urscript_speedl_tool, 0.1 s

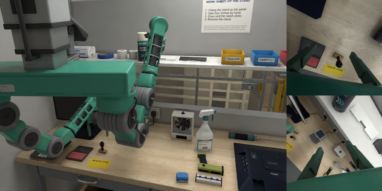R 58 277 1324, -6 83 56, 61 -41 68, 70. L -305 738 1305, 0 100 0, 99 0 -10, 104. Base. Camera 831, -1 35 94, 100 3 0

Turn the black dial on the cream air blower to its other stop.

speedl(in_tool([-0.153, -0.083, 0.136, 0.07, -0.18, -1.10]), a=5) # right
rq_move(96) # right
speedl(in_tool([0.000, 0.000, 0.000, 0.00, 0.00, 0.00]), a=5) # left
rq_move(0) # left
set_base([0.000, 0.000, 0.00])
